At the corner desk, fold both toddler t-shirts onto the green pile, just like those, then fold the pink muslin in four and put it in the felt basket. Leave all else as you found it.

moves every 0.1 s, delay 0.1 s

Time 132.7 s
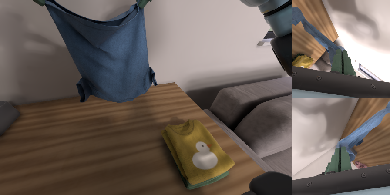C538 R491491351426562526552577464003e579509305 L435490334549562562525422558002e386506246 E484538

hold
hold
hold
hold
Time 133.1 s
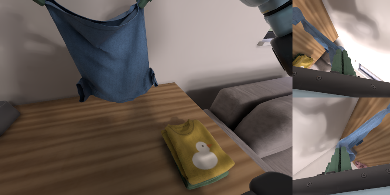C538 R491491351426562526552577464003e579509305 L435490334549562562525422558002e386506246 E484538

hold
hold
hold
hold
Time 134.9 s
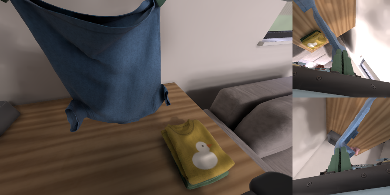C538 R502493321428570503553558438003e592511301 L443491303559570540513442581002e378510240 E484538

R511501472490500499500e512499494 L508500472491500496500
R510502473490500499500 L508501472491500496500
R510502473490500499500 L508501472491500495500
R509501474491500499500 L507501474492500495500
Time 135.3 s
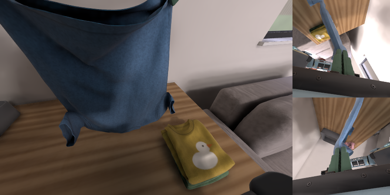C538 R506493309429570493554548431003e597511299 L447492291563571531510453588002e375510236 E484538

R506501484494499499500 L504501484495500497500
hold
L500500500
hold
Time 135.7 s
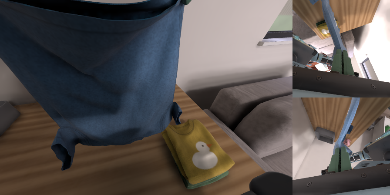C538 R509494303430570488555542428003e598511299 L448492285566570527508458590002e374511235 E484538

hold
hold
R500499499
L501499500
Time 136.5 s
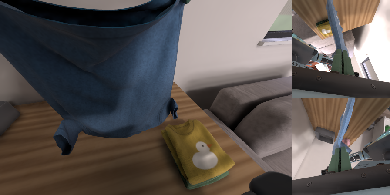C538 R508494303430570488555542428003e598511299 L448492285566570527508458590002e375511235 E484538

B497502500
B491508500
L499500498 B484514500
B478520500
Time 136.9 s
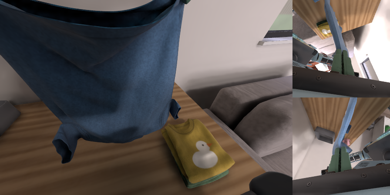C539 R508494303430570488555542428003e598511298 L448492285566571527508458590002e374511234 E484538

B472525500
B468530500
B465532500
B463534499
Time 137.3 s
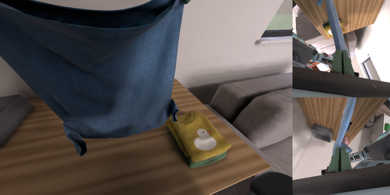C538 R508494303430570488555542428003e598511299 L448492285566570527508458590002e374511235 E484538

B462535499
B462535500
B463533500
B466531500
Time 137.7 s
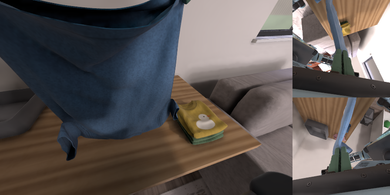C538 R508494303430570488555542428003e598511299 L448492285566570527508458590002e374511235 E484538

B470527500
R500500501 B476522500
B482517500
B487512500
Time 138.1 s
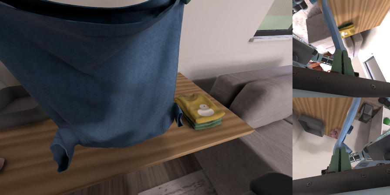C538 R508493303430570488555542428003e599511299 L448492285566570527508458590002e375511236 E484538

B494506500
hold
hold
hold
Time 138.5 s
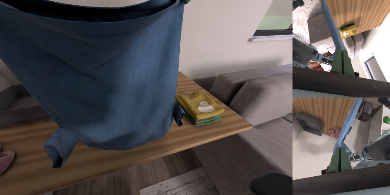C538 R508494303430570488555542428003e598511299 L448492285566570527508458590002e375511235 E484538

hold
hold
hold
hold
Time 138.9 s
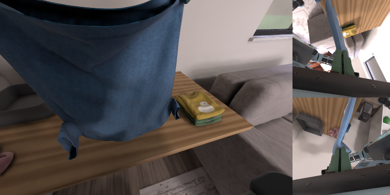C538 R508493303430570488555542428003e598511299 L448492285566570527508458590002e375511235 E484538

hold
hold
hold
hold
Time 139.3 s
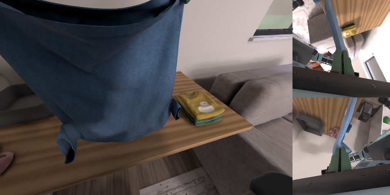C538 R508494303430570488555542428003e598511299 L448492285566570527508458590002e374511235 E484538

hold
hold
hold
hold
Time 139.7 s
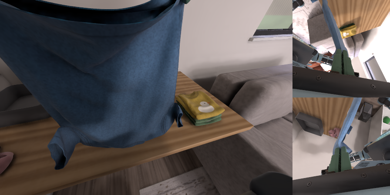C538 R508494303430570488555542428003e598511299 L448492285566570527508458590002e374511235 E484538

hold
hold
hold
hold
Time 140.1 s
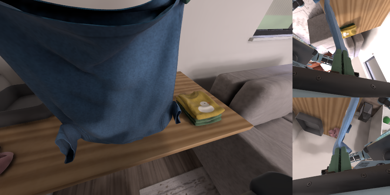C538 R508494303430570488555542428003e598511299 L448492285566570527508458590002e374511235 E484538

hold
hold
hold
hold
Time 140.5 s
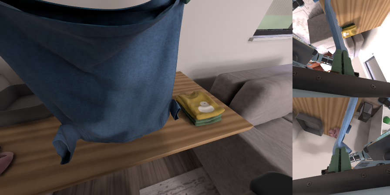C538 R508494303430570488555542428003e598511299 L448492285566570527508458590002e374511235 E484538

hold
hold
hold
hold
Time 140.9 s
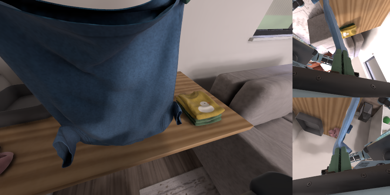C538 R508494303430570488555542428003e598511299 L448492285566570527508458590002e374511235 E484538

hold
hold
hold
hold
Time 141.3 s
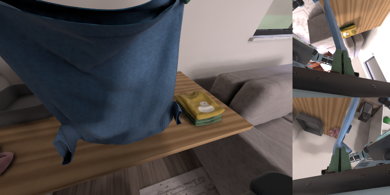C538 R508494303430570488555542428003e598511299 L448492285566570527508458590002e374511235 E484538

hold
hold
hold
hold
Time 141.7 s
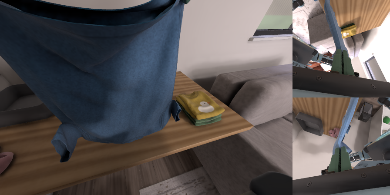C538 R508494303430570488555542428003e598511299 L448492285566570527508458590002e374511235 E484538

hold
hold
hold
hold
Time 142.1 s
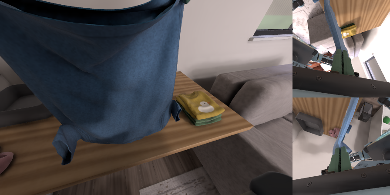C538 R508494303430570488555542428003e598511299 L448492285566570527508458590002e374511235 E484538

hold
hold
hold
hold
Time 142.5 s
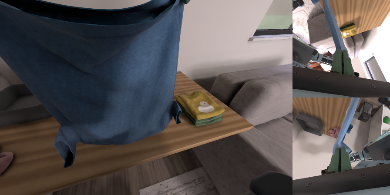C538 R508494303430570488555542428003e598511299 L448492285566570527508458590002e374511235 E484538

hold
hold
hold
hold
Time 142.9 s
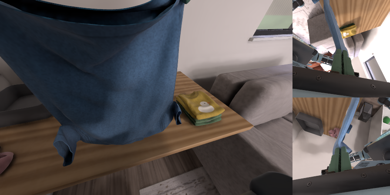C538 R508494303430570488555542428003e598511299 L448492285566570527508458590002e374511235 E484538

hold
hold
hold
hold
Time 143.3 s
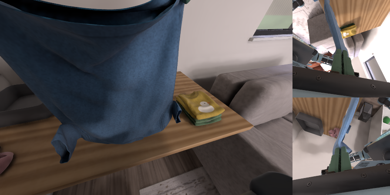C538 R508494303430570488555542428003e598511299 L448492285566570527508458590002e374511235 E484538

hold
hold
hold
hold
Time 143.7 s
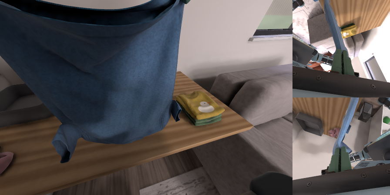C538 R508494303430570488555542428003e598511299 L448492285566570527508458590002e374511235 E484538

hold
hold
hold
hold
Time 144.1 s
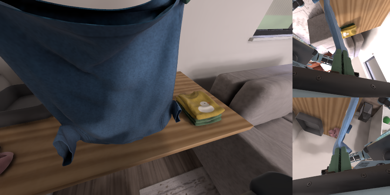C538 R508494303430570488555542428003e598511299 L448492285566570527508458590002e374511235 E484538

hold
hold
hold
hold
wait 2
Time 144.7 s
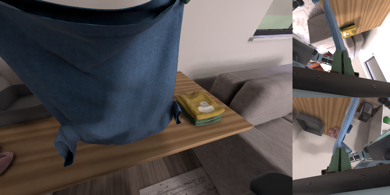C538 R508494303430570488555542428003e598511299 L448492285566570527508458590002e374511235 E484538

hold
hold
hold
hold
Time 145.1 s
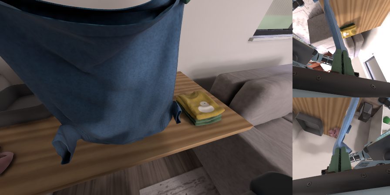C538 R508494303430570488555542428003e598511299 L448492285566570527508458590002e374511235 E484538

hold
hold
hold
hold
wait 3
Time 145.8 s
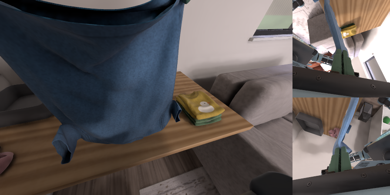C538 R508494303430570488555542428003e598511299 L448492285566570527508458590002e374511235 E484538

R501507501499500500500 L499507500499500500500
R502514501497501499500 L498514500498499499500
R502516502497501499500 L497517501497499499500
R501515502497501499500 L497515501497499499500
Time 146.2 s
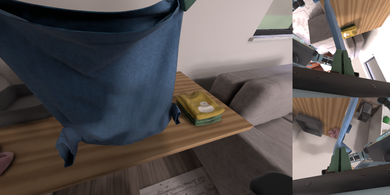C538 R509497303430570487554541427003e599513299 L448495285566570526507459591002e373513235 E484538

R501514503497501499500 L498514501497499499500
R500513503497501499500 L499513502497498499500
R499512506497502499500 L498513506496498499500
R498511510497503498500 L497511510496498500500
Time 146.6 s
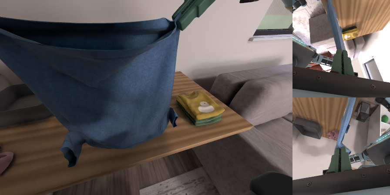C538 R509503304431571485554537424003e601517300 L447501286567570525505463593002e371517234 E484538

R496510515497503498500 L496510514497498500500
R494509518497502498500 L494510518497497500500
R494509520497502499500 L493510521497497500500
R494510521497503499500 L494510521496497500500
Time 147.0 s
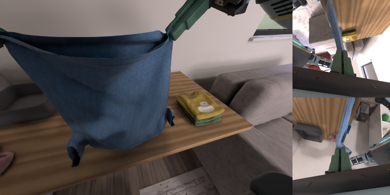C538 R507507310432572484552532421003e600519301 L445506291566571523501468595002e372519236 E484538

R494513522496504498500 L494512521495497500500
R494514521495504497500e492501504 L494514521495496500500e504502508
R494515522495504497500e492501504 L493516521495496500500e503502506
R494516522495504497500 L493517521495496500500
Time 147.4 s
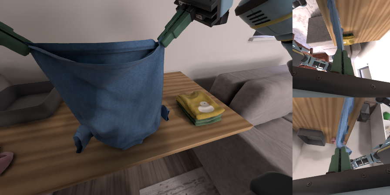C538 R505512319434573483549525416003e596520303 L443511301565573521497475597002e374520240 E484538

R493518523495504497500 L494518523494496500500
R493519524495504497500 L494520524494495500500
R493521524496505497500 L493522524495495500500
R493523524496506497500 L492523523495494500500
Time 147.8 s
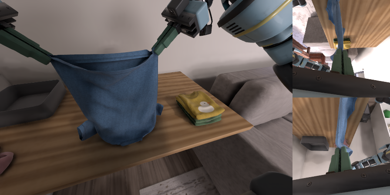C538 R502520329436574481545516412003e592522306 L440518311564574519491483598002e376522244 E484538

R493524525496506497500 L492525525495494500500
R493526526496506497500 L493526526495494500500
R493526525496506498500 L493526525495494501500
R493524523496506498500 L493525522495494501500
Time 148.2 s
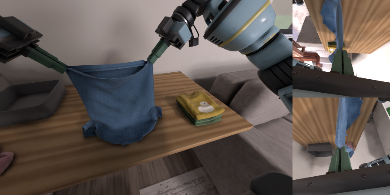C538 R499531340438576482538509408003e587526309 L437529322563576518483491598002e378526249 E484538

R494523521496506497500e488503504 L493523520496494500500e506505508
R494521520496506497500 L494522520496494500500e507503508
R494520519496506498500 L494521518496494500500
R495521518496506498500 L495520518495494500500
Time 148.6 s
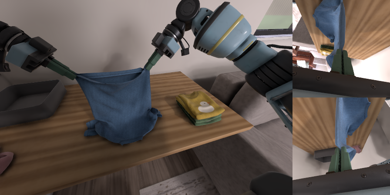C538 R496541350439577482530502405003e581528311 L434539331561577518474498597002e382528253 E484538

R496520517496506498500 L495519517495495500500
R495518516497505498500 L495519515496495500500
R496518515497505497500 L495518514496494500500
R496516513496505497500 L496516513496494500500
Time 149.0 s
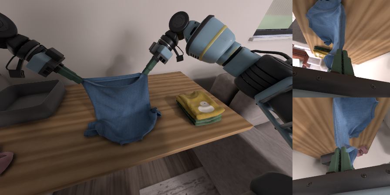C538 R494549357440578483522495403003e576531312 L432548338560578517467505594002e385531258 E484538

R498509508 L498509507
L499503502
R500500499501501500500
hold
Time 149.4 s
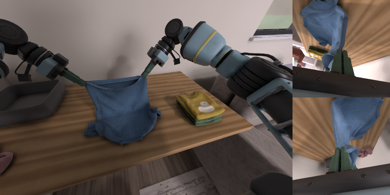C538 R493554361441579482518491402003e572532313 L431552342559579517462508592002e387532260 E484538

hold
hold
hold
R500499501 L500500500
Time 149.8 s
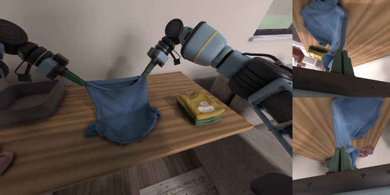C538 R493554361441579483517492402003e573532313 L431552342559579517462508592002e387532260 E484538

L500500501
R500500501
hold
L500500500
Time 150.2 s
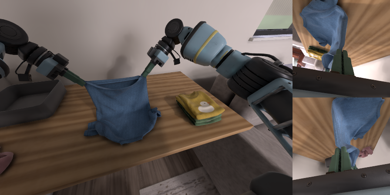C538 R493554361441579483517492402003e572532313 L431552342559579517462508592002e388532260 E484538

hold
R501500500499500500500 B501500500
R501500499 L500500499
R501500497 L501500497 B503500500
R501500495 L501500495 B504500500
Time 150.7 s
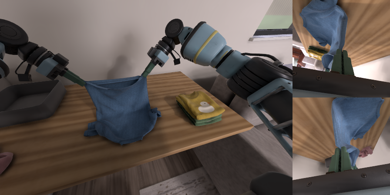C538 R493554360441579483517491402003e573532313 L431552342559579517462508592002e387532259 E484538

R502500495 L501500495 B506500500
R502500494 L501501494 B507500500
R502500492 L502500492 B508500500
R503500491 L503500491 B509500500
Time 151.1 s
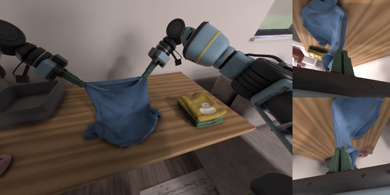C538 R494554358441579483517491402003e575533312 L432552339559579517462508592002e385533257 E484538

R503500490 L503499490 B511500500
R503500489e512499497 L503500489 B512500500
R504500488e513498497 L504500488 B513500500
R504500487e513500497 L504500487 B513500500
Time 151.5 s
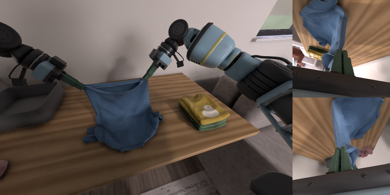C538 R495554353441579483517491402003e580534311 L433553335559579518462508592002e382534254 E484538

R504500486e514501497 L504500486e492499491 B514500500
R505499486 L504499485 B515500500
R505500485 L504499484 B516500500
R505500484 L505500485 B516500500
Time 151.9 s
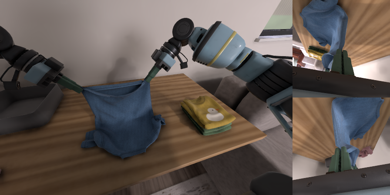C538 R497553346441579483517491402003e587533310 L435552327559579518462508592002e377533249 E484538

R504500484 L505500485 B517500500
R505500484500500500500 L505500483 B517500500
R505500484 L504500484 B517500500
R505500484 L505500484 B517500500
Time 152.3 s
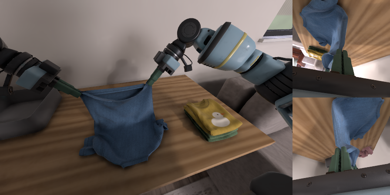C538 R499554340441579483517491402003e592534307 L437552321559579518462508592002e375534245 E484538

R505500484 L505500484 B516500500
R504500484 L505500484 B516500501
R505500484 L504499484 B516500501
R505500485 L504499485 B516500500
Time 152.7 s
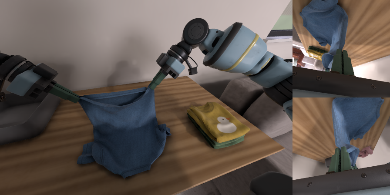C538 R501553333441579483517491402003e597534305 L439552314559579518462508592002e372534241 E484538

R504500486 L504500486e495497491 B515500500
R504500487 L504500487499501499500 B514500500
R504500487 L503500487 B513500500
R504500488 L503501488500500500500 B512500500
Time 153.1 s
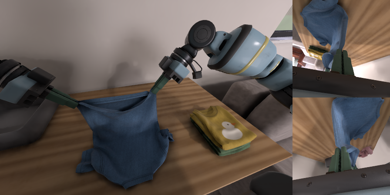C538 R503555326441579483517491402003e602535304 L441553308559579517462509592002e369535238 E484538

R503500489 L503499489 B511500500
R503499490 L503499490 B511500500
R502500491 L503499491 B509500500
R502500493 L502500493 B508500500
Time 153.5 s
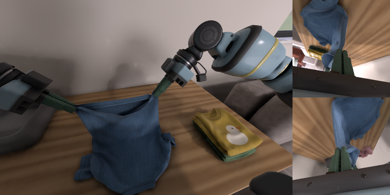C538 R504554323441579483517491402003e604535302 L442553304559579517462508592002e368535235 E484538

R502500494 L502499493 B507500500
R502499495 L502500495 B505500500
R501500496 L501500497 B503500500
B502500500
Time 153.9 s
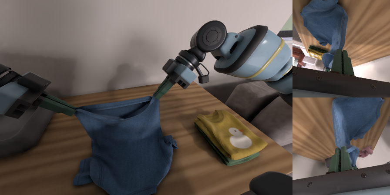C538 R505554320441579483517491402003e605535302 L443553301559579517462508592002e367535234 E484538

L500500498
hold
L500500500
hold
hold
